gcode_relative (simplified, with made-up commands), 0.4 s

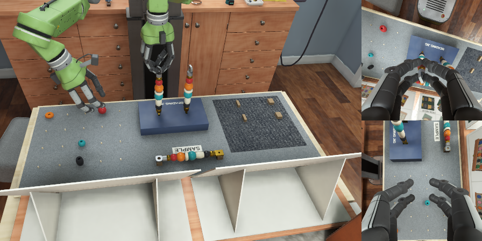R 585 -245 180, 0 43 -90, 100 0 0, 30, tips 18 -23 147, 18 23 147, -18 23 146, -18 -23 147. L 501 -54 236, 0 -1 -100, -24 97 -1, 0, tips 18 7 146, 18 -6 146, -18 -10 147, -18 10 147. Base. Camera 1249 -132 757, -69 16 -71, 16 99 6

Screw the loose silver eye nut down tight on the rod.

T1 G91 G1 X0.0 Y0.0 Z0.0 A0.0 B0.0 C0.0 S29.7
T2 G91 G1 X3.7 Y13.6 Z-0.7 A0.2 B-0.2 C-49.1 S0.0
